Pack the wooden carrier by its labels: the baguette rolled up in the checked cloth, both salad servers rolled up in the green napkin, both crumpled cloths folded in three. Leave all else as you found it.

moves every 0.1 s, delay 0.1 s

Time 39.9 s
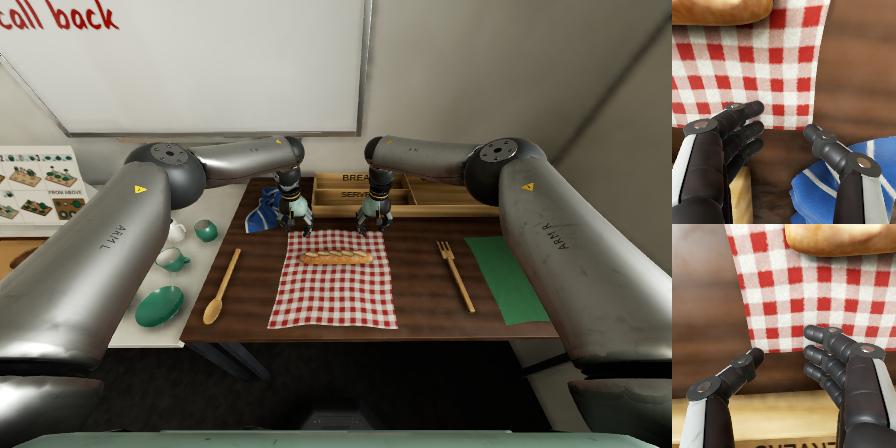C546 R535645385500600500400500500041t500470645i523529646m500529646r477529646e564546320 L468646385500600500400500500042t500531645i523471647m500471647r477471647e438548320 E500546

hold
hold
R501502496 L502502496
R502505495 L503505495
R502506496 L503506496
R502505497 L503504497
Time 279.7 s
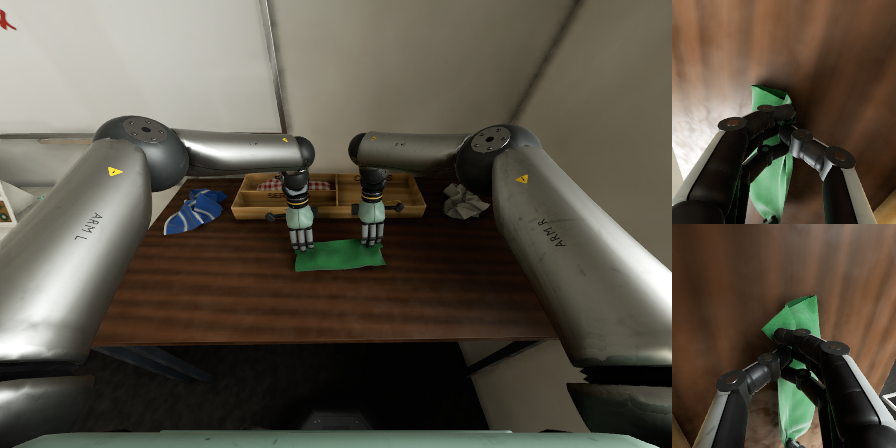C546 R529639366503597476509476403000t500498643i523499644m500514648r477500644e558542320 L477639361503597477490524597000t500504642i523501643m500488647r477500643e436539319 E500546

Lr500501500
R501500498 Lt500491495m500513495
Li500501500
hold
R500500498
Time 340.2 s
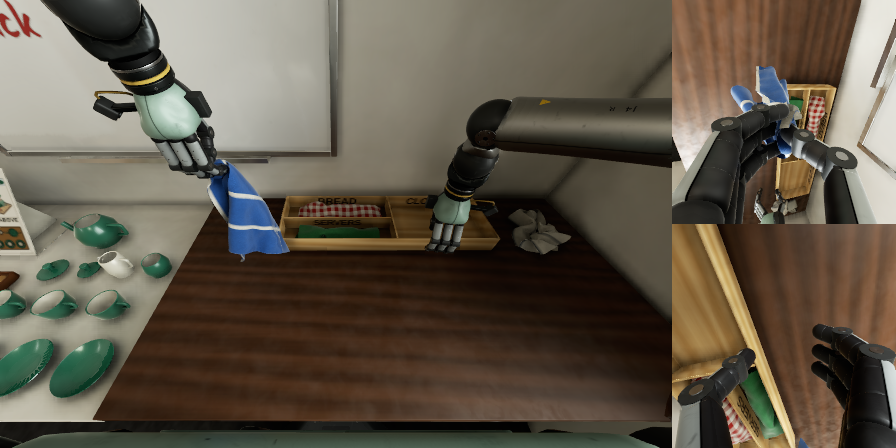C546 R570615350500600500484500401060t500460645i523538646m500538647r477537647e615522295 L443555343501597526501474597001t500505642i523496644m500487647r477495644e392491269 E500546

hold
hold
hold
hold
hold
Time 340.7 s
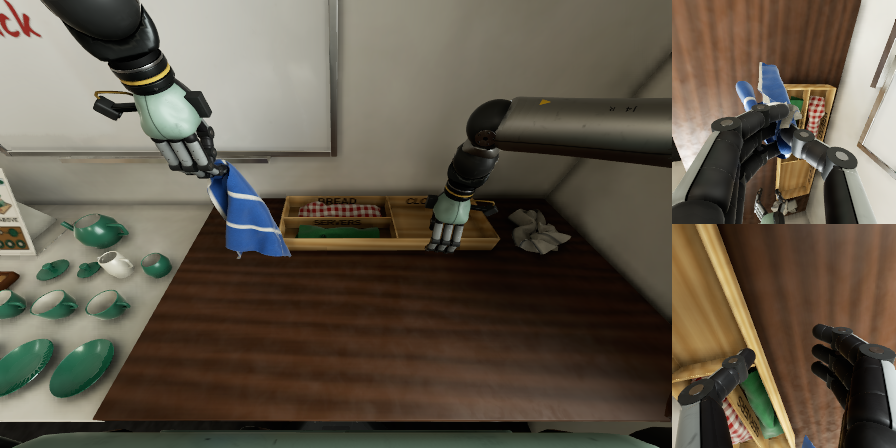C546 R570615350500600500484500401060t500460645i523538646m500538647r477537647e615522295 L443555343501597526501474597001t500505642i523496644m500487647r477495644e392491269 E500546

hold
hold
hold
hold
hold
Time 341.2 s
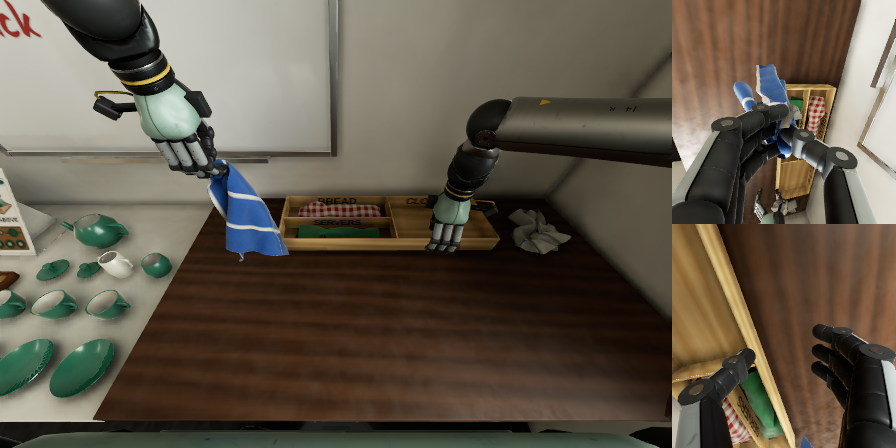C546 R570615350500600500484500401060t500460645i523538646m500538647r477537647e615522295 L443555343501597526501474597001t500505642i523496644m500487647r477495644e392491269 E500546

hold
hold
hold
hold
hold
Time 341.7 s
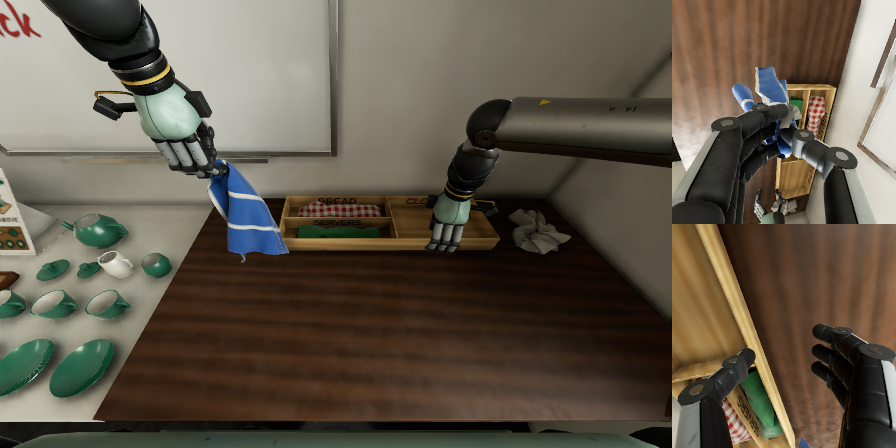C546 R570615350500600500484500401060t500460645i523538646m500538647r477537647e615522295 L443555343501597526501474597001t500505642i523496644m500487647r477495644e392491269 E500546

hold
hold
hold
hold
hold
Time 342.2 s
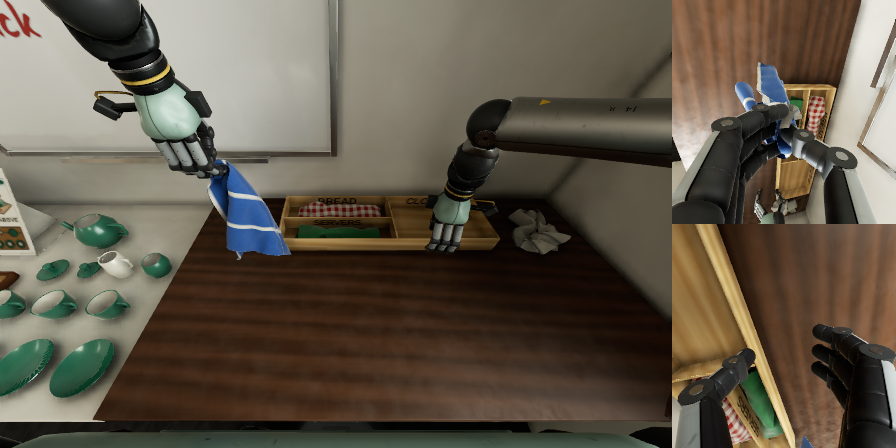C546 R570615350500600500484500401060t500460645i523538646m500538647r477537647e615522295 L443555343501597526501474597001t500505642i523496644m500487647r477495644e392491269 E500546

hold
hold
hold
hold
hold
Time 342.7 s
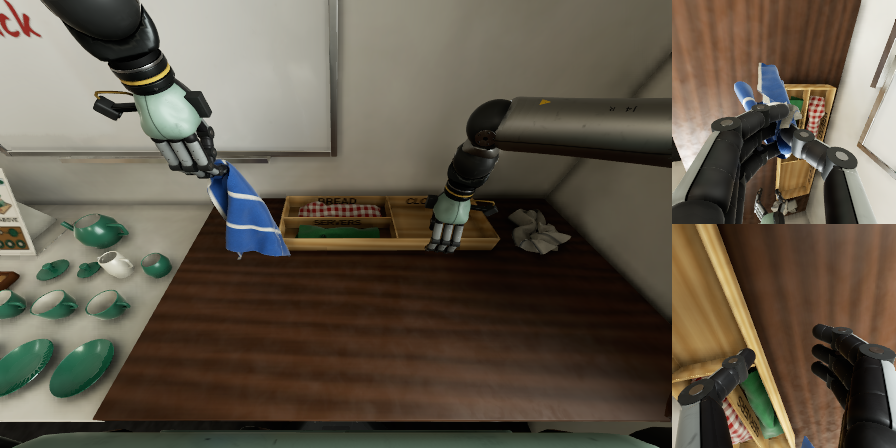C546 R570615350500600500484500401060t500460645i523538646m500538647r477537647e615522295 L443555343501597526501474597001t500505642i523496644m500487647r477495644e392491269 E500546

hold
hold
hold
hold
hold
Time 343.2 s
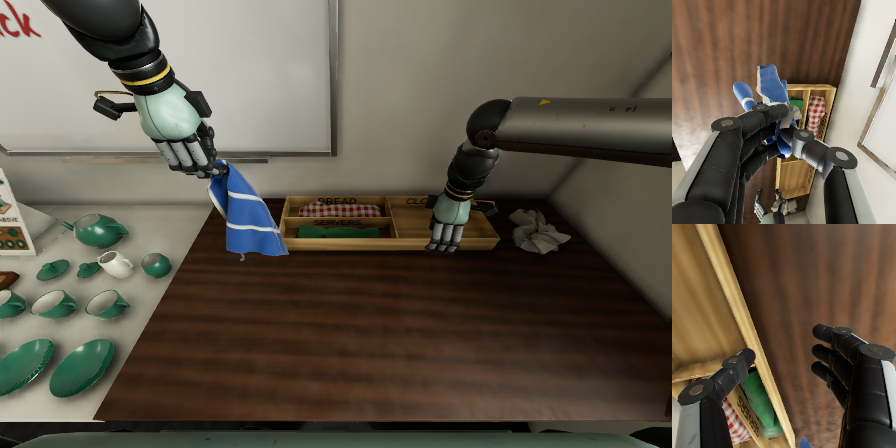C546 R570615350500600500484500401060t500460645i523538646m500538647r477537647e615522295 L443555343501597526501474597001t500505642i523496644m500487647r477495644e392491269 E500546

hold
hold
hold
hold
hold
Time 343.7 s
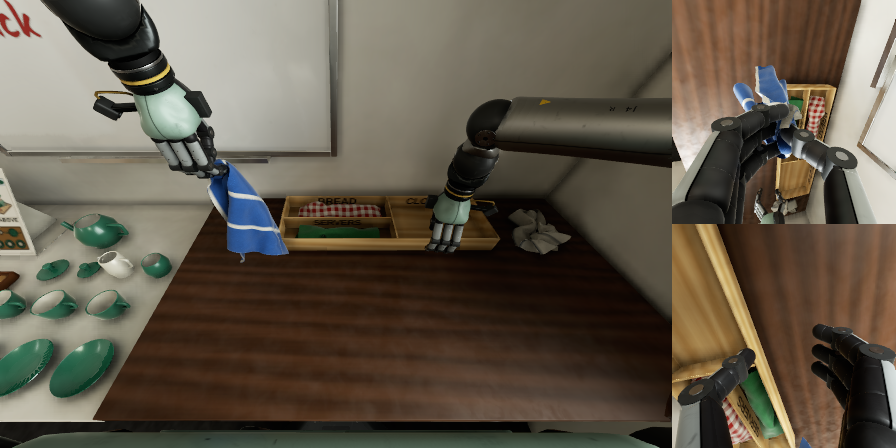C546 R570615350500600500484500401060t500460645i523538646m500538647r477537647e615522295 L443555343501597526501474597001t500505642i523496644m500487647r477495644e392491269 E500546

hold
hold
hold
hold
hold
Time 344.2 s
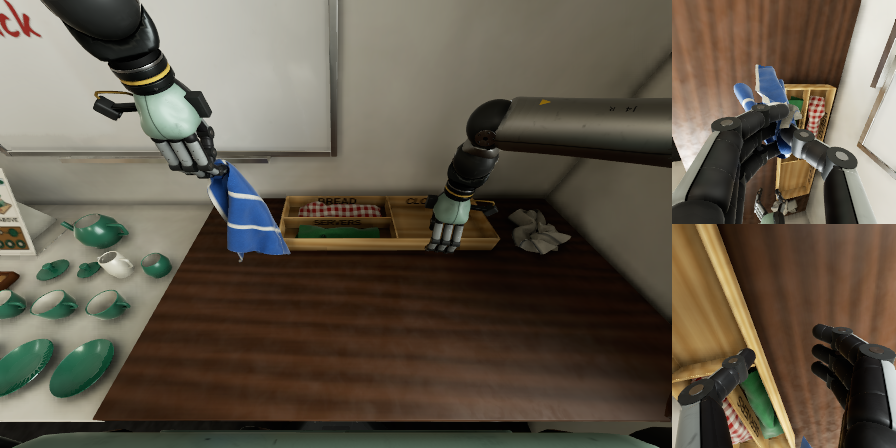C546 R570615350500600500484500401060t500460645i523538646m500538647r477537647e615522295 L443555343501597526501474597001t500505642i523496644m500487647r477495644e392491269 E500546

hold
hold
hold
hold
hold
